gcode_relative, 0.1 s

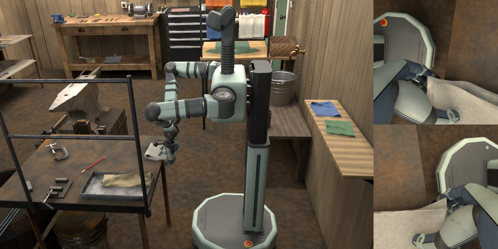R 400 -48 711, 61 42 -67, -59 -31 -74, 46, tips 13 9 105, 17 69 105, 4 67 105, -10 68 102. L 398 40 711, 62 -42 -67, 59 -31 74, 48, tips 13 -8 105, 18 -70 106, 3 -67 106, -11 -67 102. Base. Camera 62 1497 1724, 12 -87 -47, -99 -11 -4

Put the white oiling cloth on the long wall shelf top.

T1 G91 G1 X-0.8 Y0.3 Z0.1 A0.6 B-1.2 C0.0 S34.1
T1 M100 (thumb) 0.5 6.9 -1.0
T1 M100 (index) 0.0 -3.0 -0.5
T1 M100 (middle) 0.0 -1.6 -0.5
T1 M100 (ring) 0.0 -1.9 0.0
T2 G91 G1 X-0.9 Y-0.2 Z0.1 A-0.8 B-1.3 C0.3 S41.3
T2 M100 (thumb) 0.0 -1.1 0.0
T2 M100 (index) 0.0 1.2 0.0
T2 M100 (middle) 0.0 1.0 0.0
T2 M100 (ring) 0.0 1.1 0.0
